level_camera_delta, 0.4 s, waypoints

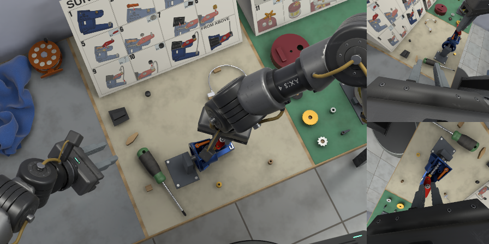R 80 1216 360, 0 100 0, -96 0 29, 16. L -179 1159 308, 53 71 47, 66 0 -75, 30. Base. Camera 1372, -1 95 31, 100 1 0

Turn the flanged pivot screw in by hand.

R500501500500504500484 L500500500 B500500500
